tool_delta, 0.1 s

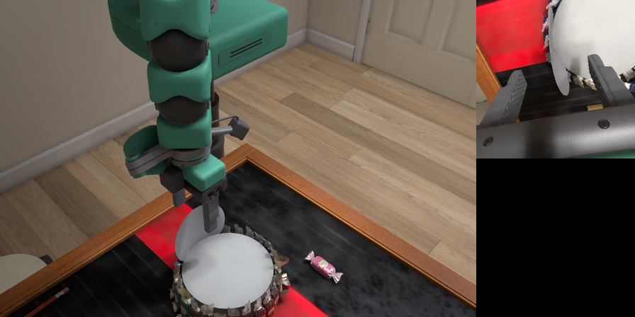R -75 543 515, 0 100 0, 69 0 -72, 68. Camera 1432, -1 65 76, 100 1 0

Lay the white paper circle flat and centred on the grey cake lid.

R500500500500500500499
